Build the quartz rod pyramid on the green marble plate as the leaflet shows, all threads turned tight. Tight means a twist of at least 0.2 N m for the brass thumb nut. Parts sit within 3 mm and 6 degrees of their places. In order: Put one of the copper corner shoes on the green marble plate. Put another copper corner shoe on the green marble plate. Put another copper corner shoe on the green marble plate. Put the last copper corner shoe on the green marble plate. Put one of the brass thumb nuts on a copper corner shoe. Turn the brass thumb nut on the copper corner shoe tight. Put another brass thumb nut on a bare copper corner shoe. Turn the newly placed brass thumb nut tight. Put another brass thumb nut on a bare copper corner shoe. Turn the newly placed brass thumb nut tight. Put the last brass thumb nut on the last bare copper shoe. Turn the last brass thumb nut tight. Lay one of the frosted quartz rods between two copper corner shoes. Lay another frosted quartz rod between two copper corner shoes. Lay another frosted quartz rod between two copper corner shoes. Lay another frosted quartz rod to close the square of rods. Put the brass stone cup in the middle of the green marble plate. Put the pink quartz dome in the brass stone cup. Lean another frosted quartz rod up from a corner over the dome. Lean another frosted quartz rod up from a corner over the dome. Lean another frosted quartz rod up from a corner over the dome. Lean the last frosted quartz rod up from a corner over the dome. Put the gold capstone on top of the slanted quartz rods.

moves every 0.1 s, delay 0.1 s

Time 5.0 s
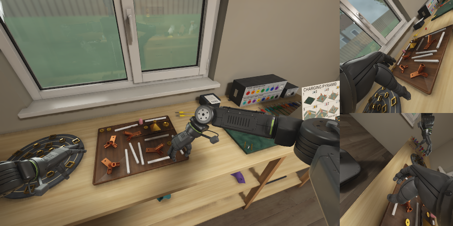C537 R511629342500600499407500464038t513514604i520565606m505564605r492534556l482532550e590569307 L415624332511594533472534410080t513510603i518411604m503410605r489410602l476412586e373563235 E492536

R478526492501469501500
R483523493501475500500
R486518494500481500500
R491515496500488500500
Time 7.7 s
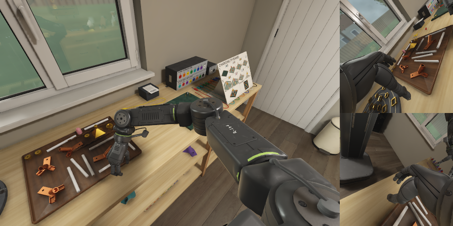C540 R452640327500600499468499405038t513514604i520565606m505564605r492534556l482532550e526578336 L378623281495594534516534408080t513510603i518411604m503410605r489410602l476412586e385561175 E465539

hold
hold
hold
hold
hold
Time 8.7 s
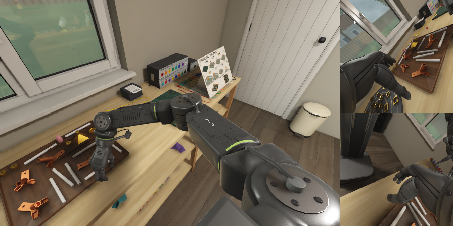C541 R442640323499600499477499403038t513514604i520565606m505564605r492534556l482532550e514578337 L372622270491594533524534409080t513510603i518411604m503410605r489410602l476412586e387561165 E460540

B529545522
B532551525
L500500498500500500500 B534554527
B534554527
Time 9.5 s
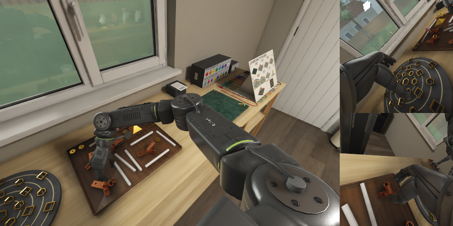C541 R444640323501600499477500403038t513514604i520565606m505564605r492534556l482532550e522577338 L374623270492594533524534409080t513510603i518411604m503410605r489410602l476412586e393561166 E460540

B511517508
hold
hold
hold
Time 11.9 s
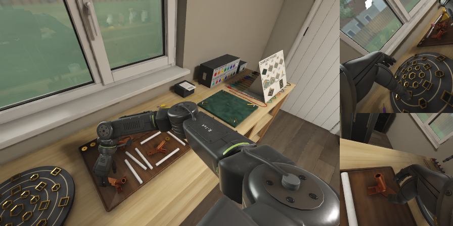C541 R443651323500600500477500403038t513514604i520565606m505564605r492534556l482532550e515584335 L374623270492594533524534409080t513510603i518411604m503410605r489410602l476412586e390561165 E460540

hold
R503507499
R504514498
R504522498
R503525499e495512493
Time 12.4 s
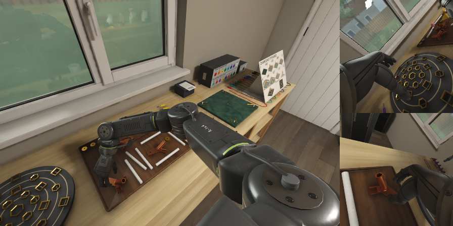C541 R444653322500600500477500403038t513514604i520565606m505564605r492534556l482532550e515585335 L374623270492594533524534409080t513510603i518411604m503410605r489410602l476412586e390561165 E460540

R502522499e494511493
R502517499500500501500t500502501i500497500m500498501e495507495
R501511499t500505501i500495500m500496501
R502507500t500505500i500495500m500496500
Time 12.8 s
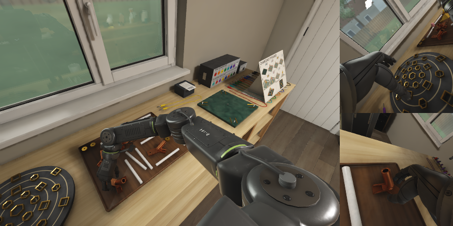C541 R444661322500600500477500403037t513515605i520564606m505564605r492534556l482532550e514588333 L374623270492594533524534409080t513510603i518411604m503410605r489410602l476412586e390561165 E460540

Rt500506500i500494500m500495500
Rt500506500i500494500m500494500
Ri500494500
Rt500507500i500494500m500495500
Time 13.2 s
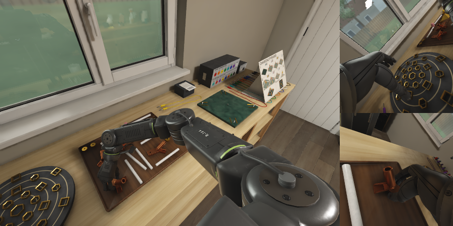C541 R444662322500600500477500403028t513518605i520558606m505558605r492534556l482532550e513589333 L374623270492594533524534409080t513510603i518411604m503410605r489410602l476412586e390561166 E460540

Rt500504499i500498499m500499499r500500499
Rt501515496i499493498m500494498r500500498
Rt502526491i498488496m500490495r500500497l500500498
R501501499t503533487i498485495m499486494
R501496499r500500497l501500498
R501491499i498484495m499486494l501501498
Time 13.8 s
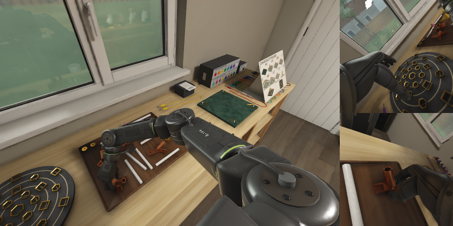C541 R444662322500600500477500403023t513520605i520555605m505556605r492534554l482532548e513589333 L373623270492594533524534409080t513510603i518411604m503410605r489410602l476412586e390561166 E460540

R501484499r500500498
R502479500t503530488r500500498l500500498
R502482500
R502487500i498484494r500500498l500500498
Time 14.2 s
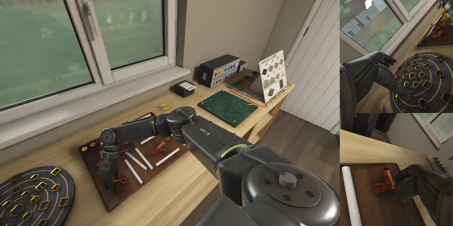C541 R444658322500600500477500403022t513521605i520556606m505556605r492534551l483533546e515586334 L374623270492594533524534409080t513510603i518411604m503410605r489410602l476412586e390561165 E460540

hold
R501496500r500501498
hold
R501498499
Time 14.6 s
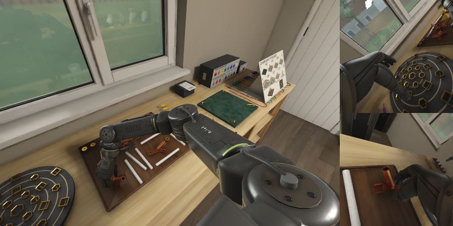C541 R444656322500600500477500403022t513521605i520555606m505556605r492534549l482533544e515586335 L374623270492594533524534409080t513510603i518411604m503410605r489410602l476412586e390561165 E460540

R502498500
R503494503500502500500r500501499l500501499
R506489508500505500500
R512485518499511500500
R518484529499518500500
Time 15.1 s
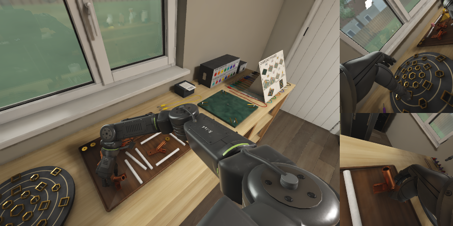C541 R445655323500600500476500403022t513521605i520555606m505556605r492535548l482534543e516585335 L374623270492594533524534409080t513510603i518411604m503410605r489410602l476412586e390561165 E460540

R525484542499526500500r499501499l500501499e538489513
R531485551499532500500e545488513
R534486557498536499500e548488510
R536488559498538499500e547491507
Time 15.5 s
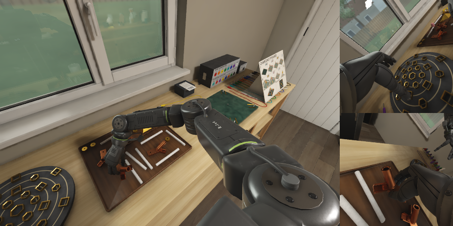C541 R452649336500600499450499414022t513521605i520555606m505556605r491536547l482535542e531581340 L374623270492594533524534409080t513510603i518411604m503410605r489410602l476412586e390561165 E460540

R536490560498538499500e543491504
R536492560498538499500e539492502
R536493560499538499500e534492501
R536494561499539499500e530493500
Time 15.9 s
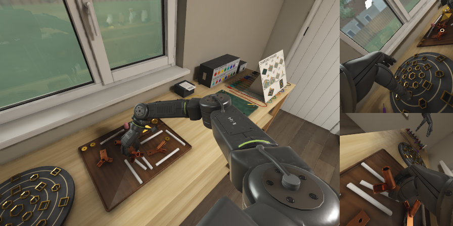C541 R461647352500600497422498437022t513521605i520555606m505556605r491536547l482535542e541579341 L374623270492594533524534409080t513510603i518411604m503410605r489410602l476412586e390561165 E460540

R536495560499539499500e525493500
R536497560499538499500
R534498556499535498500
R531499550499531498500
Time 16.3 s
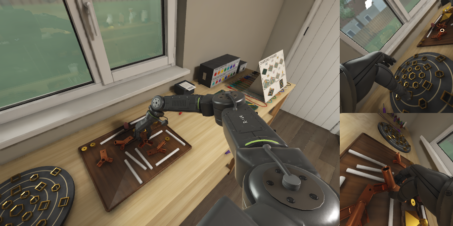C541 R473646373500600495402499478022t512521605i520555606m505556605r491536547l482535542e551577340 L373623270492594533524534409080t513510603i518411604m503410605r489410602l476412586e390561165 E460540

R525500541499526499500
R520501532500520499500
R514502522500513499500
R509502514
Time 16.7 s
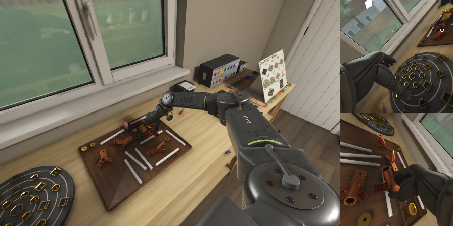C541 R480646385499600494400500504022t512521605i520555606m505556605r491536547l482535542e553577340 L373622270492594533524534409080t513510603i518411604m503410605r489410602l476412586e390561165 E460540

hold
hold
R501499500
hold
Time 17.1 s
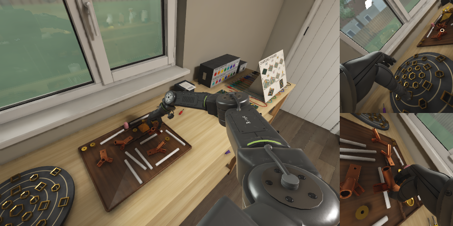C541 R482647389500600494400500510022t512521605i520555606m505556605r491536547l482535542e552577340 L374623270492594533524534409080t513510603i518411604m503410605r489410602l476412586e390561165 E460540

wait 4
R500498498
hold
hold
hold
E502501
E518505
E547513
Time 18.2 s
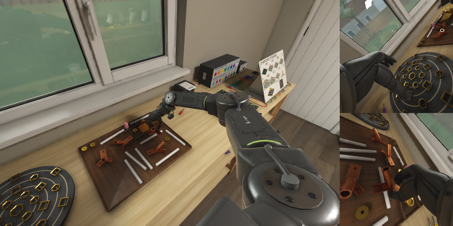C541 R483647389500600494400501510022t512521605i520555606m505556605r491536547l482535542e552577340 L374622270492594533524534409080t513510603i518411604m503410605r489410602l476412586e390561165 E460540

E582523
E611531
E625534
E622533
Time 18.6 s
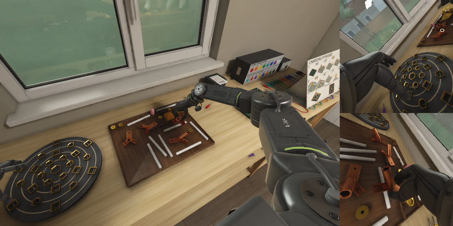C545 R526646389498600494407501536022t512521605i520555606m505556605r491536547l482535542e580576323 L389621303501594534499534406080t513510603i518411604m503410605r489410602l476412586e377560198 E476544

E600527
E565518
hold
hold
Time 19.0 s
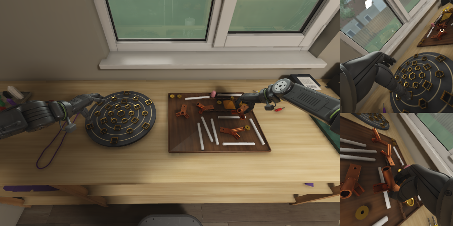C552 R593643363496600495432501573022t512521605i520555606m505556605r491536547l482535542e613573280 L433618346516594530458534416080t513510603i518411604m503410605r489410602l476412586e376557257 E501551

hold
hold
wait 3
B500497500
B500492500
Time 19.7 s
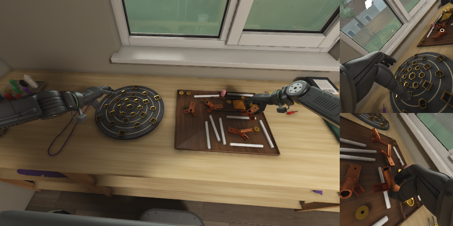C553 R599643359496600496435501576022t512521605i520555606m505556605r491536547l482535542e615573275 L438618349517594530454534418080t513510603i518411604m503410605r489410602l476412586e377557263 E504552

B500484500
B500477500
B500471500
B500465500
